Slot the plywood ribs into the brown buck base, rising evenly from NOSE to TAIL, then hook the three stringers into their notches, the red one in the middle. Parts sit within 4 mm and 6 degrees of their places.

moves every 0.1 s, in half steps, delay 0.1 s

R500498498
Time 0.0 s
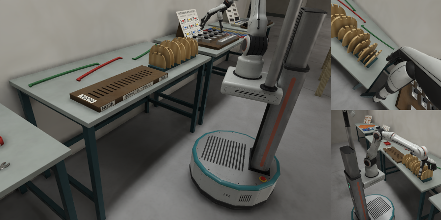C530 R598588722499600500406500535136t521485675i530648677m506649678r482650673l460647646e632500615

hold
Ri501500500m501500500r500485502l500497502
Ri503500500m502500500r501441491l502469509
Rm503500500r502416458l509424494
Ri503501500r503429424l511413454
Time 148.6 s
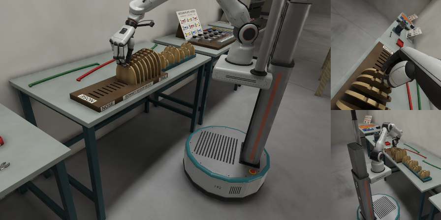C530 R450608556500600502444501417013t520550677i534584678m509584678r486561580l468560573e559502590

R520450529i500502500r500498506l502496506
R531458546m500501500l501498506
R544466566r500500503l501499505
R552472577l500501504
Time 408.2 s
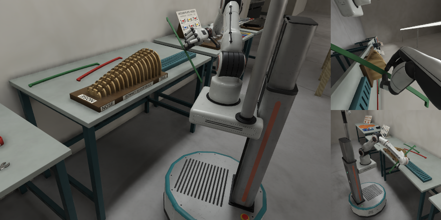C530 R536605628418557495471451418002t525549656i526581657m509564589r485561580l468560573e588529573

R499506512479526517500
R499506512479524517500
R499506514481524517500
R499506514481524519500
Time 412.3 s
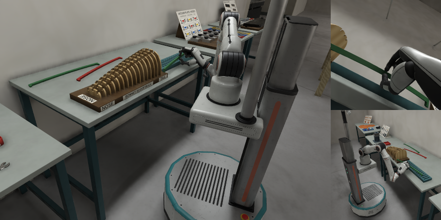C530 R532627654410523538480403511002t525549656i526581657m509564589r485561580l468560573e592552586

R500504498
R498504498
R500504498
R500504498
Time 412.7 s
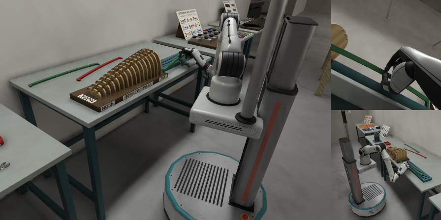C530 R532629654410523538480403511002t525549656i526581657m509564589r485561580l468560573e592553587

R500502498
R500498498
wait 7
R500500500
R500502500
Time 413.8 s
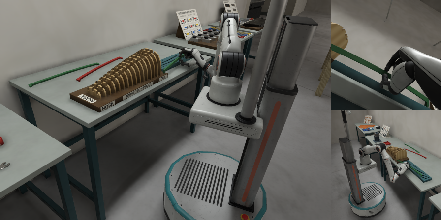C530 R532629654410523538480403511002t525549656i526581657m509564589r485561580l468560573e593553587

R500504498
R500498498
hold
hold
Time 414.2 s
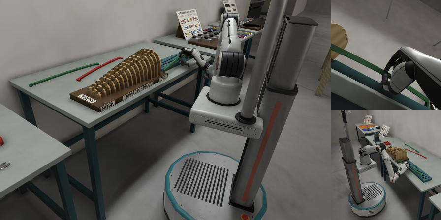C530 R532629654410523538480403511002t525549656i526581657m509564589r485561580l468560573e593553587

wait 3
Rt502513493i502489494
Rt501504498i501496498
Rt500499500i500501500
Rt500498500
Rt500497500i500503500
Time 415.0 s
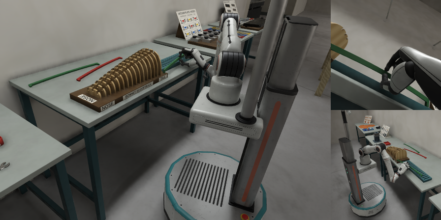C530 R532629654410523538480403511003t525549656i526581657m509564589r485561580l468560573e593553587

Rt500497500i499503500
Rt500496500i499506500m500499507r500500504l500500503
Rt500498499m500499508r500497508l501497507
Ri500503499m500500508r500498505l502495506
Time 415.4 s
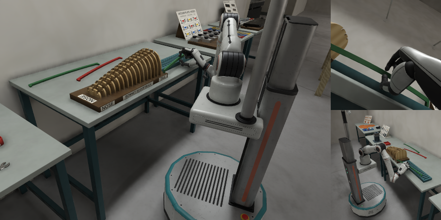C530 R532629654410523538480403511008t525545656i525585657m509563591r485561581l468560573e593553587

Rt500501499m500500508r500497508l501497506
Rm500499507r500498506l500501504
R502498496r500499506l500501504
Rm499500503
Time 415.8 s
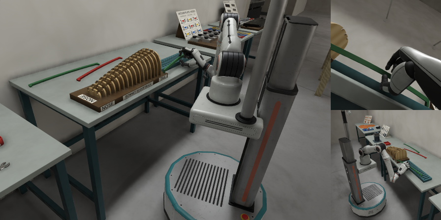C530 R532629654410523538480403511009t525545655i525588656m509562602r486557591l469556581e593553587

R506498496
R508498496r500500501l501499501
R512498493m500500501
R518498491t500499500i500501500
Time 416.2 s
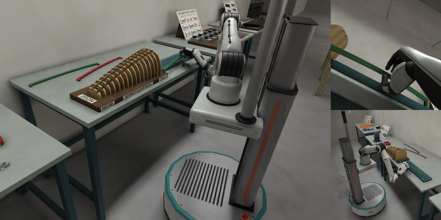C530 R534629654411523538480403511009t525545655i525588656m508562605r486557593l469556584e593553587

R527494486
R535484482
R533466484t500499500
R525452487502498498500
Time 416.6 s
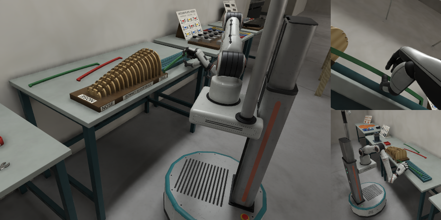C530 R540627651411523539480403511010t525544655i525589656m509562605r486557594l470555584e598549584

R511458487508496496500
R499470486514496495500
R491484484520494495500
R487492481526492493500
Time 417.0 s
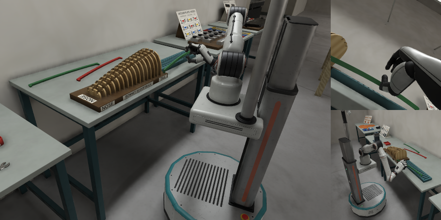C530 R543619648411524539477403505011t525544655i525590657m509562605r486557594l470555584e599544581

R487496479530492490500
R485498477531492488500
R485496477533492488500
R485496477533490488500
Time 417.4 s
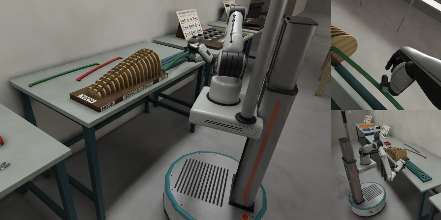C530 R540618643411522540468407480011t525544655i525590657m509562605r486557594l470555584e598542580

R485496477536490490500
R487496479536490490500
R487496481536490492500
R489496481534490494500
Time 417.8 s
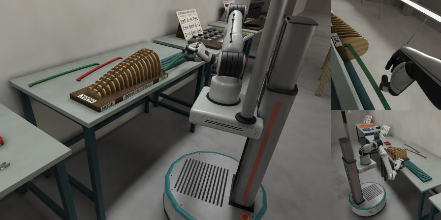C530 R537617639410519540463418457011t525544655i525590657m509562605r486557594l470555584e597541580

R491498482534490494500
R491496484536490494500
R491496484534490496500
R491496484534488496500
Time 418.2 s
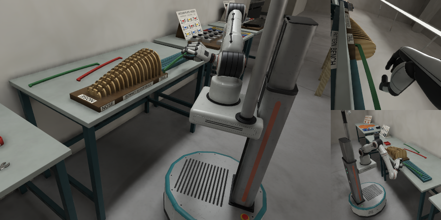C530 R535616635408511538464437432011t525544655i525590657m509562605r486557594l470555584e595540580

R493496486534488496500
R493496488536490496500
R493498488536490498500
R493498490534488498500
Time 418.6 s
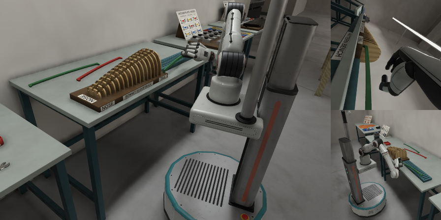C530 R533615632406504533468459415011t525544655i525590657m509562605r486557594l470555584e594539579

R494498492534488500500
R496498492534488500500
R496500494534488500500
R496498496534488502500
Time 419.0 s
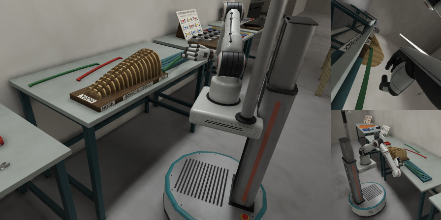C530 R532615630404497526475480405011t525544655i525590657m509562605r486557594l470555584e593539580

R496498496534488502500
R496498494534488500500
R496498496534486502500
R498498498532486502500
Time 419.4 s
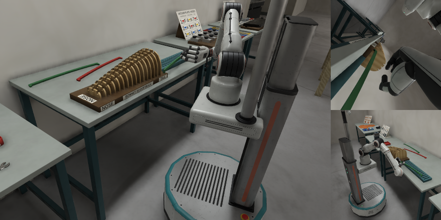C530 R531614629402489515484506401011t525544655i525590657m509562605r486557594l470555584e591539580

R498498498532486502500
R498498498532486504500
R498500500532484504500
R498498502532484504500
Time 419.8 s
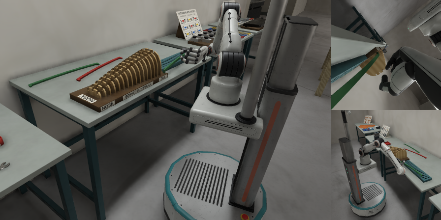C530 R531614628401484500494531405011t525544655i525590657m509562605r486557594l470555584e589540581

R498498502532486504500
R498498500532486504500
R498498500532484504500
R498496502532484504500
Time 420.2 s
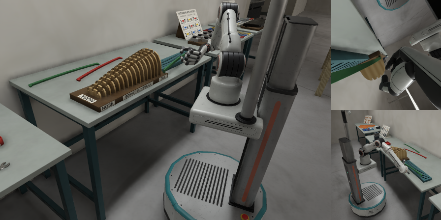C530 R531614627403482484504554416011t525544655i525590657m509562605r486557594l470555584e587540581

R500498502532484504500
R500496502532484504500
R500496504530482504500
R500496504530482504500
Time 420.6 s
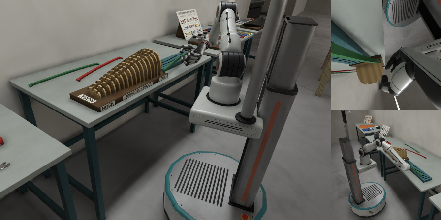C530 R531614627408484465511575435011t525544655i525590657m509562605r486557594l470555584e584539581

R502498504530482504500
R502496504530480504500
R500496504530480504500
R500494504530482504500
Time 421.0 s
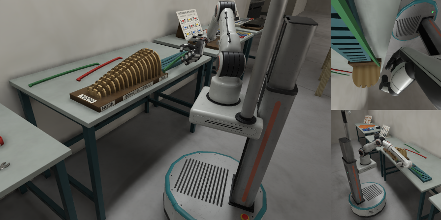C530 R531614627414489450516587454011t525544655i525590657m509562605r486557594l470555584e582539580

R502494504530482504500
R502492504530480504500
R502492506530480504500
R502492506530478504500
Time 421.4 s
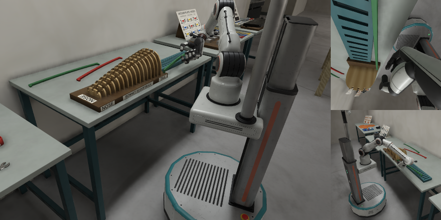C530 R532613628423499436517596478011t525544655i525590657m509562605r486557594l470555584e580536579

R504492506528478504500
R504492506528480504500
R504492506528480504500
R502490506528478504500
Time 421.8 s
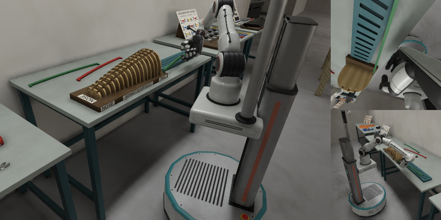C530 R534613629435512425514599503011t525544655i525590657m509562605r486557594l470555584e578533577

R502490506528478506500
R502490506528478506500
R502490506528478504500
R502490506528476504500
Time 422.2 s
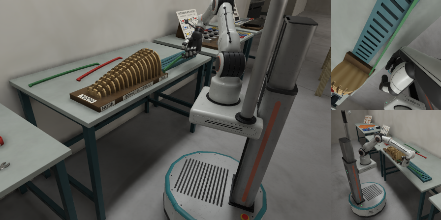C530 R535612631448525419507596526011t525544655i525590657m509562605r486557594l470555584e577530574

R502490506528476506500
R502490508528478506500
R502490508528478506500
R502490506526476507500
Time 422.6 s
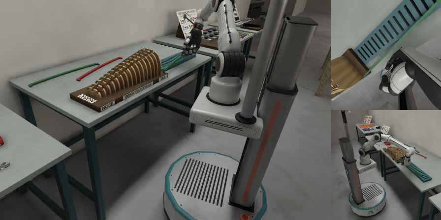C530 R536611633463543418494587549011t525544655i525590657m509562605r486557594l470555584e575524569

R500490504526476507500
R498490506526478507500
R498492506526478507500
R498494506528476506500
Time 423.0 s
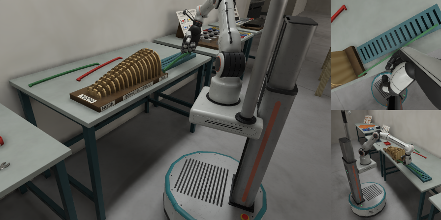C530 R537610635474555421481577561011t525544655i525590657m509562605r486557594l470555584e575521566

R496494506526476507500
R496494506526476507500
R496496508526476507500
R496496506524478507500
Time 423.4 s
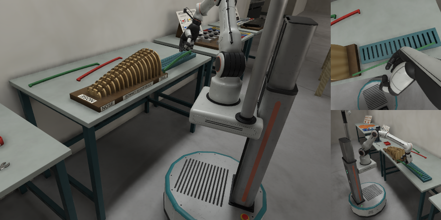C530 R537610637486571431462560570011t525544655i525590657m509562605r486557594l470555584e575517560

R496498502516486505500
hold
hold
hold
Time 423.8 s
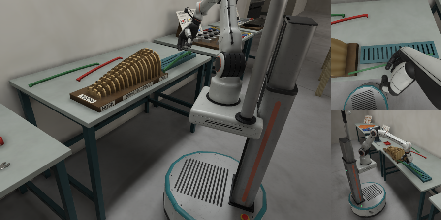C530 R536611639490577437454552572011t525544655i525590657m509562605r486557594l470555584e575515558

hold
hold
R502496498
R502496496
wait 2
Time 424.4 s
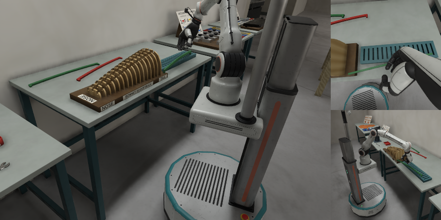C530 R537610638489577437454552572011t525544655i525590657m509562605r486557594l470555584e575515558

hold
R496498504512490503500
R492500508522478505500
R492500508526474507500
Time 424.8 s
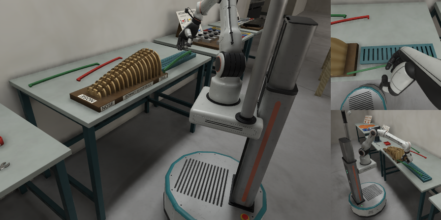C530 R536611640491581442449547572011t525544655i525590657m509562605r486557594l470555584e575515557

R493502510526476507500
R493502512528476506500
R493504510528476506500
R493504512528478504500
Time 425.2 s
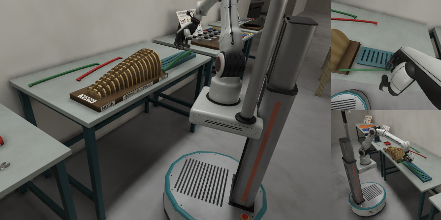C530 R535612643497591458434530568011t525544655i525590657m509562605r486557594l470555584e575512554

R493504514528478504500
R493506516530478502500
R495506518530478502500
R497508518530480502500
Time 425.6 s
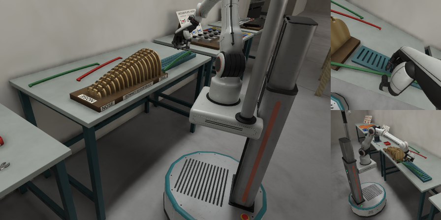C530 R533614649501598481420512559011t525544655i525590657m509562605r486557594l470555584e575510550

R497514518528482500500
R497524514522486501500
R496532508518488501500
R500534504
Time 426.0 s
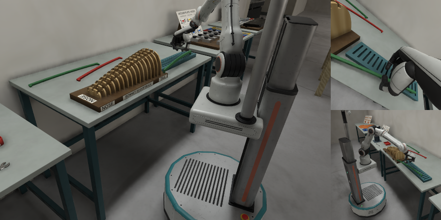C530 R532620654501600499413502550011t525544655i525590657m509562605r486557594l470555584e575510550

R500530500504498502500
R500518498
R500504498
hold
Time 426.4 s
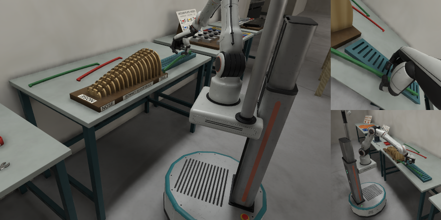C530 R532624654501600501413500549011t525544655i525590657m509562605r486557594l470555584e575511552

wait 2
R502514500500498500500
R504530504
R504534502
R502524500
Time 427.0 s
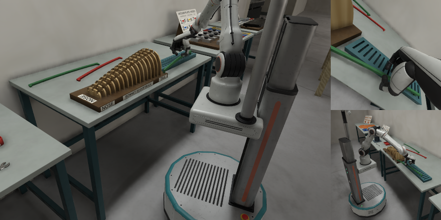C530 R533628655501600500413501549011t525544655i525590657m509562605r486557594l470555584e575512554

R500512498
hold
hold
Rt500503500i500497500
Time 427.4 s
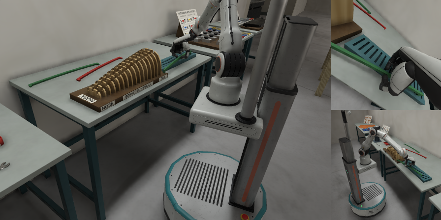C530 R533631655501600500413500549011t525544655i525590657m509562605r486557594l470555584e575513556

Rt500505500i500495500
Ri500495500
Rt500503500i500495500
Rt500502500i501495500
Rt500502500i501495500
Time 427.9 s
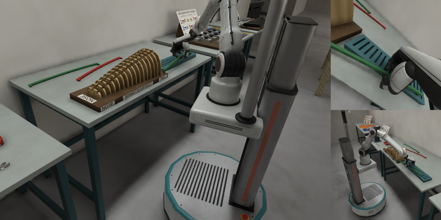C530 R533631655501600501413500549003t525548655i525585657m509562605r486557594l470555584e575513555

Rt500503500i501495500
Rt500504500i500495500
Rt500504500i500495500
Rt500501499i500498499
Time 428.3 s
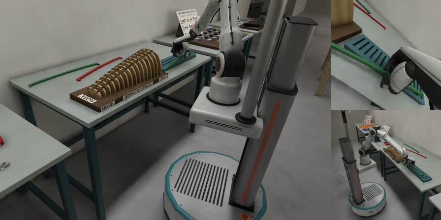C530 R533631655501600501413500549000t525551655i526579658m509562605r486557594l470555584e575513555

Rt501503497i501496496m500500497r500500497l501501498
Rt501506496i501493495m500500495r500500496l501501496
Rr500500496
Rt500507497m500500495r500500496l501501496
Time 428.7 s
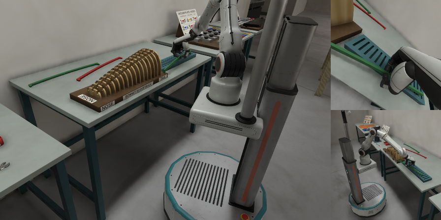C530 R533631655501600501413500549000t525552654i526578656m509562601r486557591l470556581e575513555

Rm500500496r500500496l501501497
Rm500500496r500501496l501501497
Rm500500496r500501496l500501497
Rm500500496r500501496l500501497
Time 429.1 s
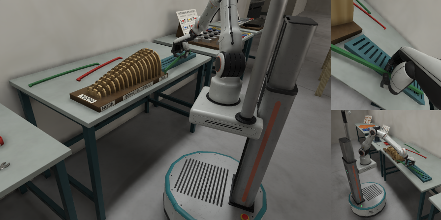C530 R533631655501600501413500549000t524552654i526578656m509562596r486558586l470558577e575513555

Rm500500496r500501496l500501497
Ri501493497m500500496r500501496l500501497
hold
R500496498m500502498r499502498l500501498
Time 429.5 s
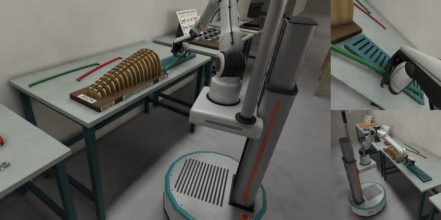C530 R533631655501600501413500549000t524552654i526578656m509562591r486559581l469559573e575513555

R500490498
R500480498
R500472498m500501499r500502499
R502468498
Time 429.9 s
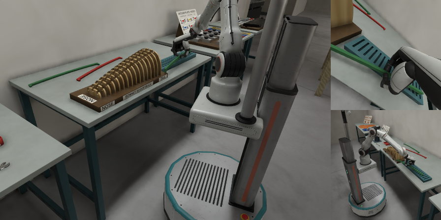C530 R533628655501600501413500549000t524552654i526578656m509564590r486560580l469560572e575513555

R502458498
R500444498498498500500
R500432496496496500500
R500424494494494498500
